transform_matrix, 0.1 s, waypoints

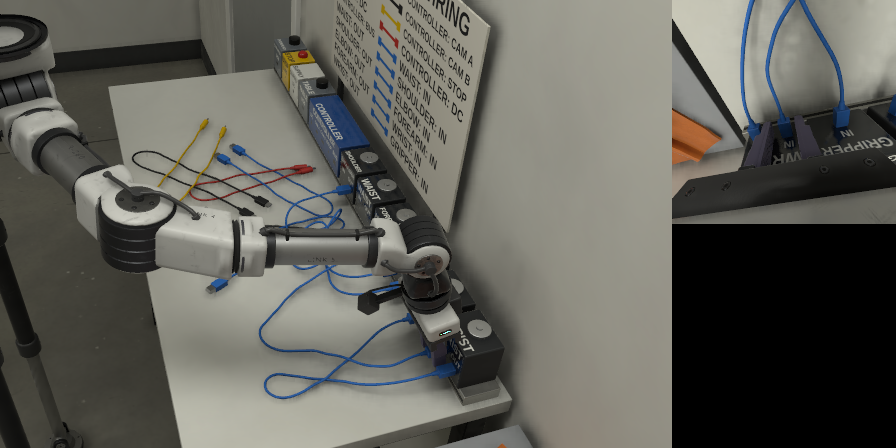R 780 -422 853, 22 0 -98, -1 100 0, 30. Base. Camera 364 -1055 1696, 28 72 -64, 95 -31 6
matrix: -0.975 -0.011 0.222 0.780 -0.011 1.000 0.000 -0.422 -0.222 -0.002 -0.975 0.853; gripper: 0.030
base: 0.000 0.000 0.000

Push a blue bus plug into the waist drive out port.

matrix: -0.974 -0.013 0.226 0.747 -0.014 1.000 -0.003 -0.416 -0.226 -0.006 -0.974 0.882
